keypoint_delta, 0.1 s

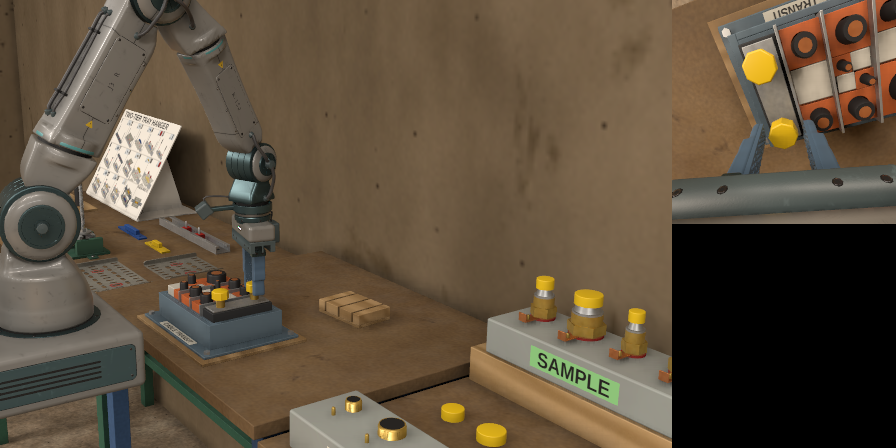R -143 525 1552, 1 100 -1, -38 1 92, 40. Base. Camera 629, 0 26 97, 100 -1 0

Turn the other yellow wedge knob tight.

R500500500523500517476500483 B500500500
